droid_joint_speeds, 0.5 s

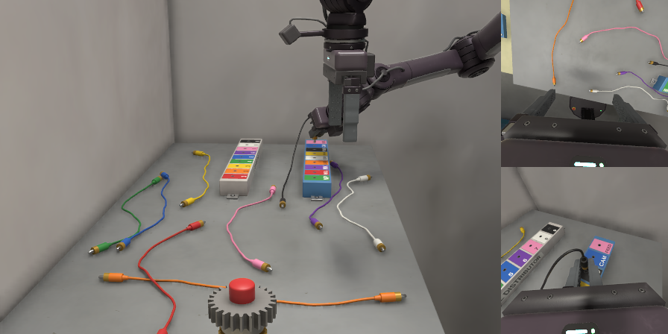R joints 8 59 -24 100 -21 -85 117, 504 -518 87, 30 -76 -57, -93 -37 0, 13. L joints 118 15 -121 78 -74 31 150, 561 96 240, 0 0 -100, 0 -100 0, 110. Torso joints 793. Base. Camera 745 997 437, -4 -96 -28, -100 5 -1

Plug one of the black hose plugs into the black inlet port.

[0.05, 0.02, -0.11, -0.05, 0.05, 0.04, 0.02, 1.00, 0.00, 0.00, 0.00, 0.00, 0.00, 0.00, 0.00, 0.00, 0.000, 0.000, 0.000, 0.000]
